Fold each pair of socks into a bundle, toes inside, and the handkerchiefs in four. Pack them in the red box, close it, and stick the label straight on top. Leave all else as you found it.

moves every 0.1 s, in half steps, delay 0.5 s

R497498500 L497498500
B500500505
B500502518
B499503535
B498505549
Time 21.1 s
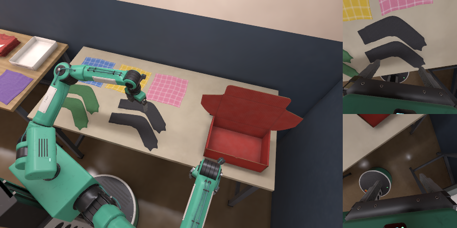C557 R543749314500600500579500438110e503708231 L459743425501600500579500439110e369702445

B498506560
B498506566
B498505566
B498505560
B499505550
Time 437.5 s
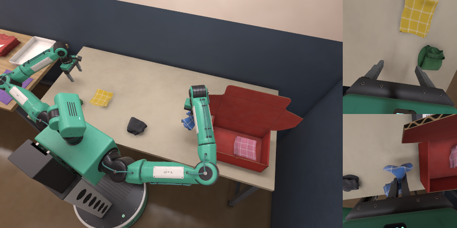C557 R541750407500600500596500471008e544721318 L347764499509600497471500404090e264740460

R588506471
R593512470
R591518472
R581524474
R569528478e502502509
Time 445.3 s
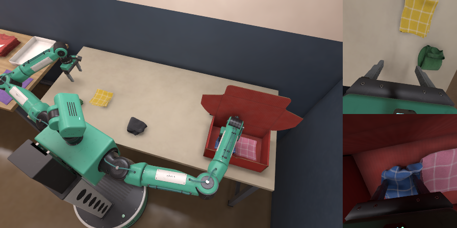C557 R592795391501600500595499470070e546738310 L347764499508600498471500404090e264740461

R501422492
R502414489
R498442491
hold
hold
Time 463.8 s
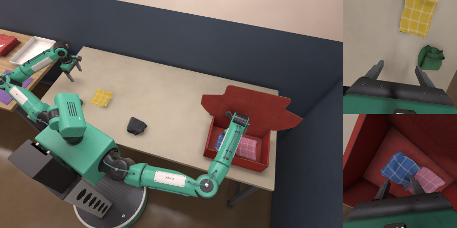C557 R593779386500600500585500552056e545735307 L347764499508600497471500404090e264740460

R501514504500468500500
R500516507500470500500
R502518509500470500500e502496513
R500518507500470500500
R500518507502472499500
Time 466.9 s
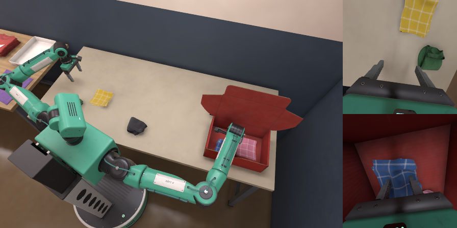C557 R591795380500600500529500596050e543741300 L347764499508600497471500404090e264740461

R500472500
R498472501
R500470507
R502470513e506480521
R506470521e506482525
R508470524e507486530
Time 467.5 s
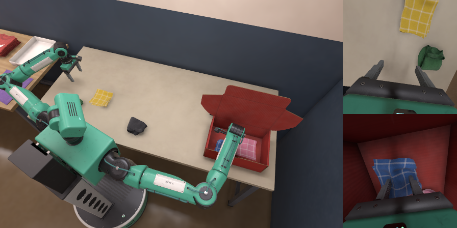C557 R591793380500600500529500596050e543740300 L347764499508600497471500404090e264740461

R504482515
hold
hold
hold
R510536497500500500497
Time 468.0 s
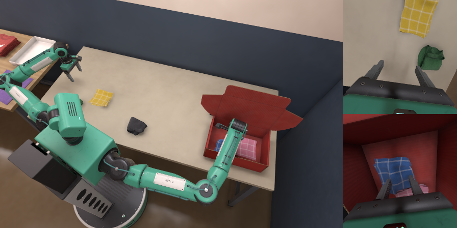C557 R592786383500600500529500596050e544737303 L347764499508600498471500404090e264740460

R520568497500500500497
R516562498
R506534498
R499516498
R499512498
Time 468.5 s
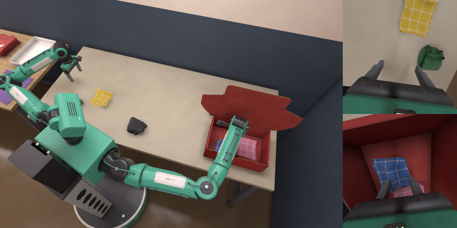C557 R593783385500600500529500596050e544736305 L347764499508600498471500404090e264740460

R499512498
hold
hold
hold
hold
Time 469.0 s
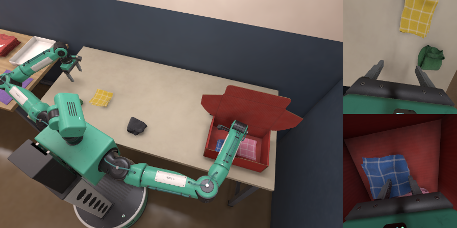C557 R596795385500600500529500596047e545739306 L347764499509600498471500404090e264740460

R499512498503500500496
R498512497
R498512494500500500495
R497512492
R498512494503500500494
R497512492
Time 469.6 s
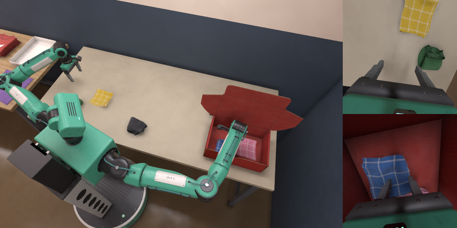C557 R596795385500600499529500596044e545739307 L347764499509600497471500404090e264740461

R497512492503502500495
R498512491
R498512491500500500494
R497514490
R497514492501500502495
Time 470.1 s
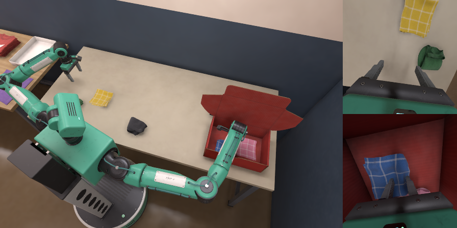C557 R595795384500600500529500596033e545739306 L347764499509600497471500404090e264740461

R497514490501500502500
R497514490500500500494
R497514490
R497514490501500502495
R498514487
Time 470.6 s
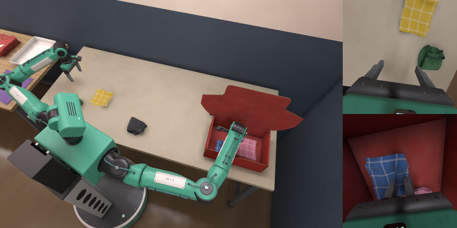C557 R595795382501600500530500596018e544740304 L346764499509600497471500404090e264740460

R496514485498500501495
R496514485498500501495
R498514487
hold
hold
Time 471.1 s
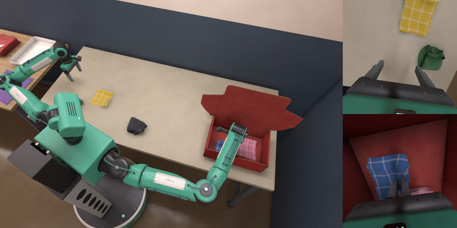C557 R594795381501600501529499596010e544740303 L347764499509600497471500404090e264740460

R498514491497500502490
hold
hold
hold
hold
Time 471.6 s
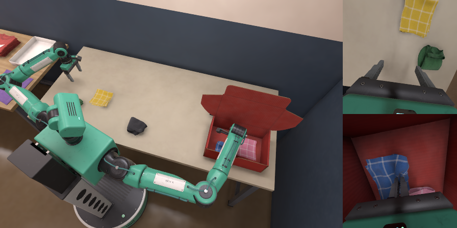C557 R594795380501600502529498596004e543740301 L346764499509600497471500404090e264740460

R500508493
R500502493
R498496494
R498490494
R498482497
R497478500
R497476502
R497474502
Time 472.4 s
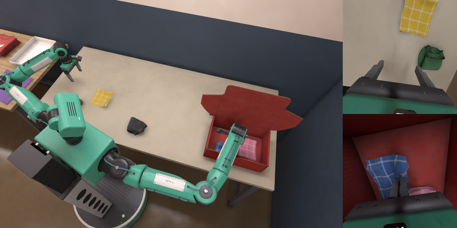C557 R594795380500600501529499596003e543740301 L347764499508600497471500404090e264740461

R497472502
R497474502e502486509
R497482502
hold
hold
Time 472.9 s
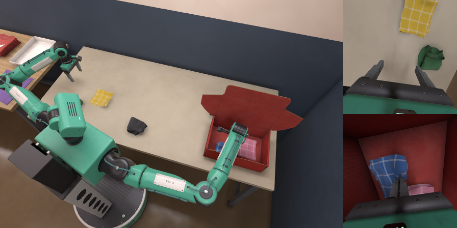C557 R594791379500600500529500596003e543740301 L347764499508600498471500404090e264740460

hold
hold
R499478498
R497458500
R496448501
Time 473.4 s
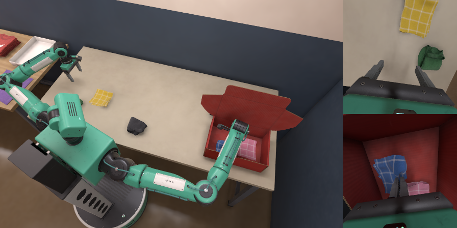C557 R593786380500600500529500596003e544738302 L347764499508600498471500404090e264740461

R496448501
R494448502
R494448502
R492446503
R491444504
R486442505
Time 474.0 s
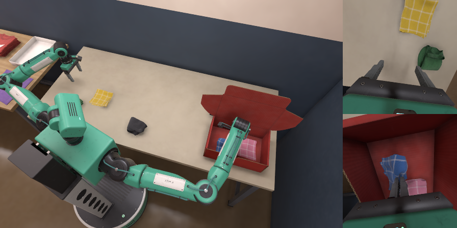C557 R593779380500600500529500596003e544737302 L347764499508600498471500404090e264740461

R485444506
R483440508e500476513
R480440507e500472517
R478440507
R478444507
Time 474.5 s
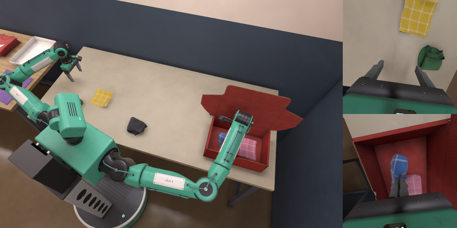C557 R592765382500600500529500596003e544733305 L347764499508600498471500404090e264740461

R486464505
R496486501
hold
hold
hold
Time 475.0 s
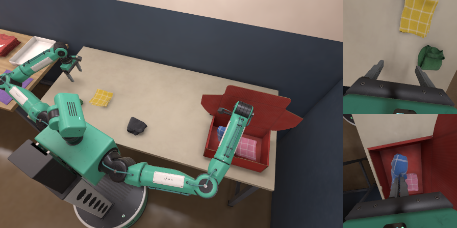C557 R587749384500600500530500596003e544728308 L347764499508600497471500404090e264740460

R472494506
R445488516
R434488522
R435490524500500500500
R435494524e499490506
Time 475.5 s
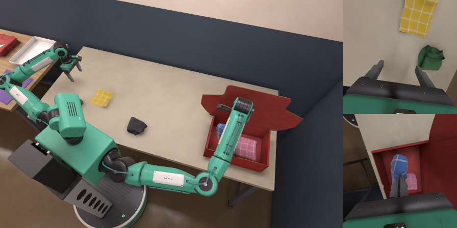C557 R586745385500600500530500596003e544726310 L347764499508600498471500404090e264740460

R434494525
R434494525
R433496528
R430500530
R427502530
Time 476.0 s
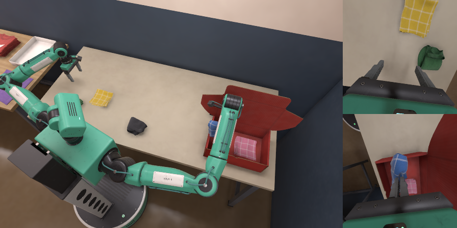C557 R573743389500600500530500595003e544726309 L347764499508600497471500404090e264740460

R424506532e501484524
R424510535e500482527
R424510535e501484532
R423512538e502486539
R427516540e501486542
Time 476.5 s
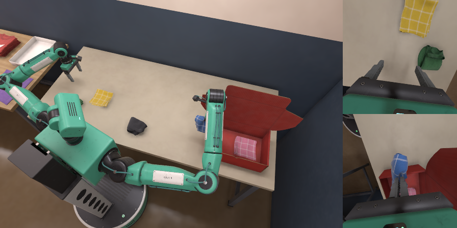C557 R555742397500600500530500595003e544724312 L347764499508600497471500404090e264740460

R430518540e501488544
R436518538e499486546
R442518539e498486547
R448520541e497488552
R455524546e496490555
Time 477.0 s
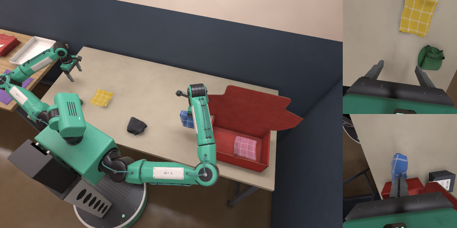C557 R535745407500600500530500595003e544720319 L347764499508600497471500404090e264740460

R460528553
R463532558500500500500
R467536560
R473538560
R478536557
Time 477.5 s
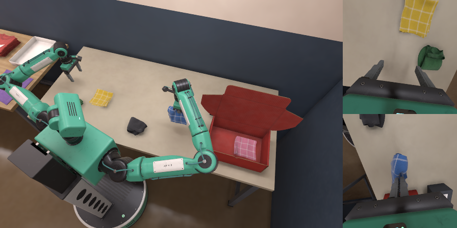C557 R518751419500600500530500596003e544717332 L347764499508600497471500404090e264740460

R484536552e488502554
R488534551
R493534550
R496536548501500502500
R496534545
